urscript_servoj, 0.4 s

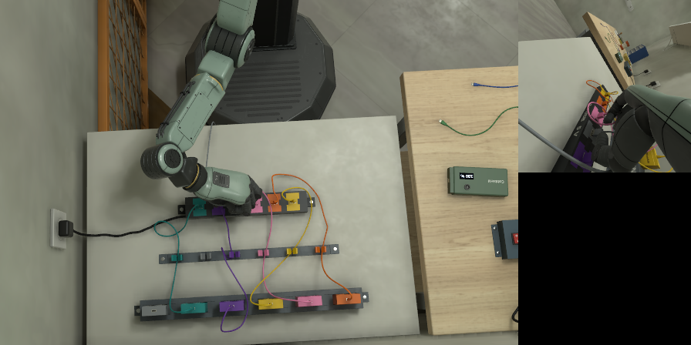R joints 27 23 87 51 -105 -107, 622 -98 904, 39 10 -92, 1 99 11, 9, tips 24 36 128, 24 76 131, 8 52 90, -14 49 79. Torso joints 667. Base. Camera 819 -61 2269, -20 2 -98, 6 100 0
servoj([0.4779, 0.4069, 1.5230, 0.8838, -1.8345, -1.8648])
rq_move(235)
set_thumb([0.024, 0.036, 0.128])
set_index([0.024, 0.076, 0.131])
set_middle([0.008, 0.052, 0.090])
set_ring([-0.014, 0.049, 0.079])
set_torso([0.667])
set_base([0.000, 0.000, 0.0000])

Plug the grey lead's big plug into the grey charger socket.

servoj([0.4753, 0.4114, 1.5197, 0.8813, -1.8356, -1.8687])
set_thumb([0.019, 0.036, 0.129])
set_index([0.024, 0.077, 0.131])
set_middle([0.007, 0.052, 0.090])
